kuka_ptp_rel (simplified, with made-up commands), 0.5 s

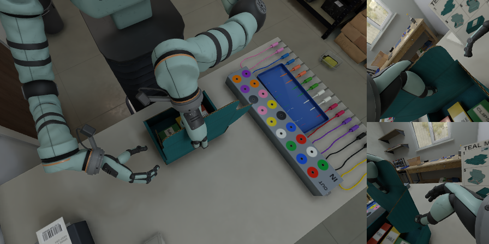R joints 19 27 0 100 93 -74 49, 500 -170 175, -5 86 -51, 100 6 0, 48, tips 13 9 105, 18 69 105, 4 69 105. L joints 70 12 -49 85 74 -124 112, 511 -50 215, -5 -1 -100, -100 -5 6, 16, tips 13 -25 105, 18 -54 106, 3 -54 105. Torso joints 344. Base. Camera 621 -132 697, -30 16 -94, 48 88 0

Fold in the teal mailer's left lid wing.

R: PTP_REL {A1 8.45, A2 10.54, A3 -4.16, A4 10.03, A5 -5.14, A6 -10.86, A7 17.55}
R: GRIP(31.9)
R: SET_thumb({thumb_x 0.5, thumb_y 11.2, thumb_z -1.3})
R: SET_index({index_x 0.4, index_y -10.1, index_z -0.1})
R: SET_middle({middle_x 0.0, middle_y -8.6, middle_z 0.0})
L: PTP_REL {A1 4.71, A2 3.57, A3 4.40, A4 9.88, A5 8.58, A6 -13.08, A7 10.16}
L: GRIP(48.4)
L: SET_thumb({thumb_x -0.2, thumb_y 17.8, thumb_z 0.8})
L: SET_index({index_x 0.0, index_y -15.6, index_z 0.0})
L: SET_middle({middle_x 0.0, middle_y -15.6, middle_z 0.0})
